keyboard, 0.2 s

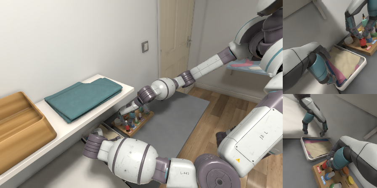R -157 642 613, -17 99 0, -99 -17 0, 3, tips 22 45 153, 30 65 154, 5 71 155. L -294 660 472, -10 98 18, 50 20 -84, 74, tips 21 -10 153, 30 -105 155, 5 -105 154. Base. Camera 755, -5 57 82, 100 9 0

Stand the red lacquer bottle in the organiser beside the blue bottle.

R> d1 f10 s2 x3 thumb -1 -2 0 index 0 1 0
